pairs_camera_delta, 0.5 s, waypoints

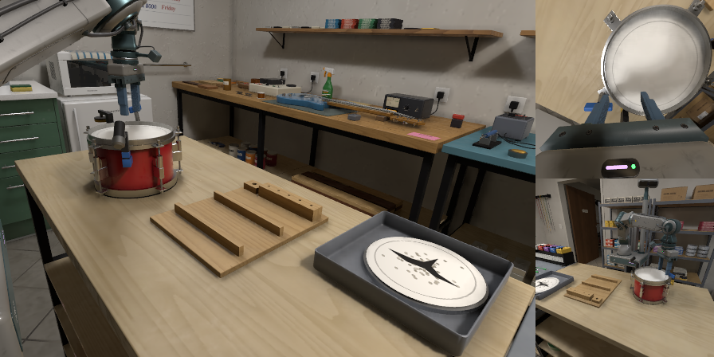R -385 -196 929, -5 93 37, -12 36 -92, 56. Base. Camera 381, 6 -93 -37

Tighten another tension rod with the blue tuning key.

position x=-21 y=-10 z=+25 rotation rx=+0.6 ry=-9.9 rz=-4.1 | base forward=+0 left=+0 turn_left=+0.0
